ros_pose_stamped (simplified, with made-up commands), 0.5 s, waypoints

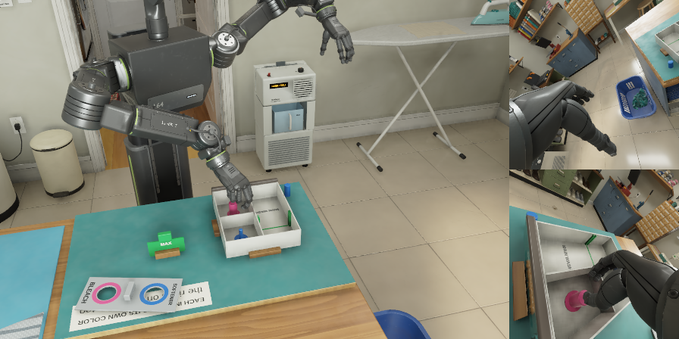R 516 -34 70, -1 0 -100, 95 30 -1, 26, tips 11 21 103, 20 59 105, 6 59 105, -9 34 56, -18 33 49. L 355 441 329, 0 0 -100, -100 0 0, 81, tips 13 10 103, 18 -89 104, 3 -90 105, -11 -90 102, -24 -88 86. Base. Camera 1364 -559 797, -70 48 -53, 58 82 -3
right_pose: {position: {x: 0.5159, y: -0.0344, z: 0.0705}, orientation: {x: -0.592, y: -0.806, z: 0.005, w: 0.004}}
right_gripper: {position: 0.0259}
right_thumb: {thumb_x: 0.0112, thumb_y: 0.0209, thumb_z: 0.1030}
right_index: {index_x: 0.0196, index_y: 0.0595, index_z: 0.1053}
right_middle: {middle_x: 0.0057, middle_y: 0.0595, middle_z: 0.1051}
right_ring: {ring_x: -0.0087, ring_y: 0.0338, ring_z: 0.0556}
right_little: {little_x: -0.0185, little_y: 0.0332, little_z: 0.0490}
left_pose: {position: {x: 0.3552, y: 0.4408, z: 0.3291}, orientation: {x: -0.707, y: 0.707, z: -0.001, w: 0.000}}
left_gripper: {position: 0.0806}
left_thumb: {thumb_x: 0.0126, thumb_y: 0.0104, thumb_z: 0.1033}
left_index: {index_x: 0.0177, index_y: -0.0890, index_z: 0.1042}
left_middle: {middle_x: 0.0034, middle_y: -0.0895, middle_z: 0.1052}
left_ring: {ring_x: -0.0106, ring_y: -0.0901, ring_z: 0.1021}
left_little: {little_x: -0.0237, little_y: -0.0879, little_z: 0.0857}
base: {forward: 0.0000, left: 0.0000, turn_left: 0.000}

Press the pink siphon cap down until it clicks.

right_pose: {position: {x: 0.5191, y: -0.0319, z: 0.0845}, orientation: {x: -0.592, y: -0.806, z: 0.003, w: 0.000}}
right_gripper: {position: 0.0490}
right_thumb: {thumb_x: 0.0152, thumb_y: 0.0042, thumb_z: 0.1054}
right_index: {index_x: 0.0196, index_y: 0.0664, index_z: 0.1053}
right_middle: {middle_x: 0.0057, middle_y: 0.0665, middle_z: 0.1051}
right_ring: {ring_x: -0.0087, ring_y: 0.0340, ring_z: 0.0548}
right_little: {little_x: -0.0182, little_y: 0.0332, little_z: 0.0489}
left_pose: {position: {x: 0.3612, y: 0.4408, z: 0.3277}, orientation: {x: -0.707, y: 0.707, z: 0.000, w: -0.001}}
base: {forward: 0.0003, left: 0.0002, turn_left: 0.001}
